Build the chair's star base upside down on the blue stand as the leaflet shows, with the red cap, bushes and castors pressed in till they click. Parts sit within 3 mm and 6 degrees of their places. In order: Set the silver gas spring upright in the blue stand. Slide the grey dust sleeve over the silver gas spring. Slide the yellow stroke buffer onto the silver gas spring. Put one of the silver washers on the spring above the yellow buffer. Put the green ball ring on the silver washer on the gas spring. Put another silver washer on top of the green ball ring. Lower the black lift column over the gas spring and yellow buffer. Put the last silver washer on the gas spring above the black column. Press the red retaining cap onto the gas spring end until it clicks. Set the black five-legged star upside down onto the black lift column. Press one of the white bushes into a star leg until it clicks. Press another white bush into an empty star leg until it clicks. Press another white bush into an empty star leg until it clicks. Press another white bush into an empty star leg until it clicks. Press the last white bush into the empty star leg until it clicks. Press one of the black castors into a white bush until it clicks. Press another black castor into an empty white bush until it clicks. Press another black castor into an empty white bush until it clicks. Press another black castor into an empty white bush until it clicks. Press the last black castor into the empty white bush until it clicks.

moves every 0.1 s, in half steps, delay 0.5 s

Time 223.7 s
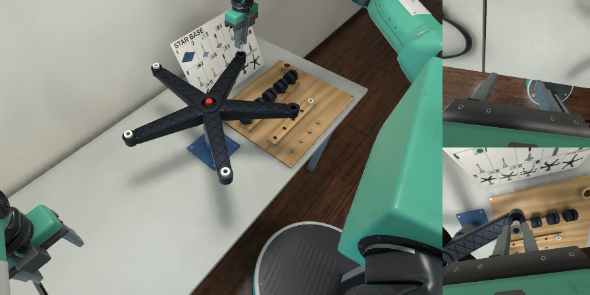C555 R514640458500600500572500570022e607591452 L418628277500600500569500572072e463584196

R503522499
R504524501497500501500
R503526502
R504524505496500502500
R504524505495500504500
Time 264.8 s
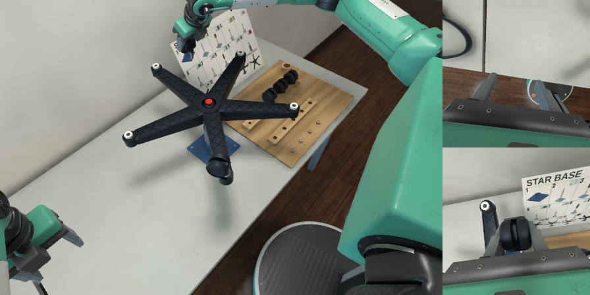C555 R464629446465587535570500572043e574589444 L418628277500600500569500572072e463584196

R475530505
R497522505
hold
hold
hold
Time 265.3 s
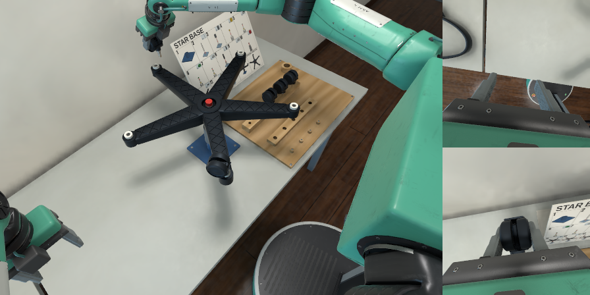C555 R435630448465587535570499572043e547589426 L418628276500600500569500572072e463584196

hold
hold
R506498502
R508498503
hold
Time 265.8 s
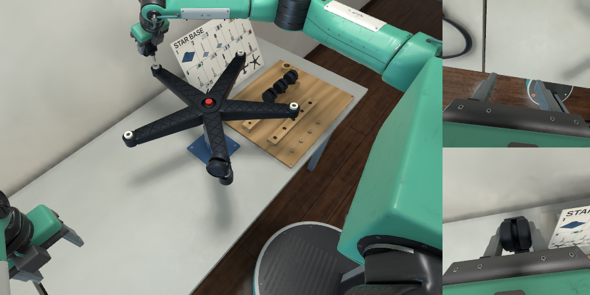C555 R434634449464586536570500572043e547591426 L418628277500600500569500572072e463584196

hold
hold
R502502497497500498500
R501508496495500497500
R501512496
